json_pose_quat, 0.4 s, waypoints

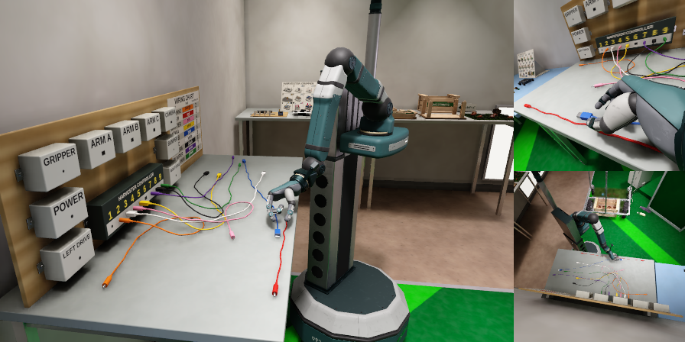R 58 -628 37, 52 -65 -56, -78 -63 0, 13, tips 15 27 125, 15 66 125, 7 44 74. Base. Camera 640 -1383 491, -63 71 -31, 75 66 -1
{"arm": {"position": [0.058, -0.628, 0.037], "rotation": [0.204, 0.797, -0.381, 0.423], "gripper": 0.013, "thumb": [0.015, 0.027, 0.125], "index": [0.015, 0.066, 0.125], "middle": [0.007, 0.044, 0.074]}, "base": [0.000, 0.000, 0.000]}

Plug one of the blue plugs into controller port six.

{"arm": {"position": [0.070, -0.653, 0.024], "rotation": [0.200, 0.800, -0.374, 0.424], "gripper": 0.010, "thumb": [0.015, 0.029, 0.125], "index": [0.015, 0.065, 0.125]}}
